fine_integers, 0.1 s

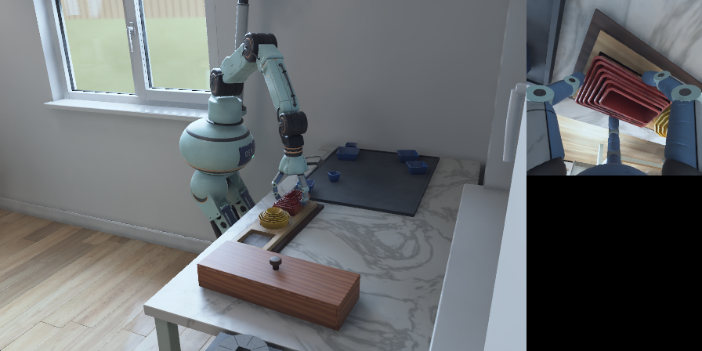R 442 -403 56, 0 -1 -100, -8 -100 1, 86, tips 0 -52 147, 46 24 147, -44 24 146. Base. Camera 994 -1750 700, -41 84 -36, 90 43 -4
44222,-40299,5649,31260,-1192,34,8644,0,-5208,14654,4581,2432,14665,-4357,2393,14646,0,0,0

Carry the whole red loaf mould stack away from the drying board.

44243,-40265,5387,31182,-1183,42,7192,0,-4362,14589,2678,1719,14369,-2531,1693,14345,4,5,1
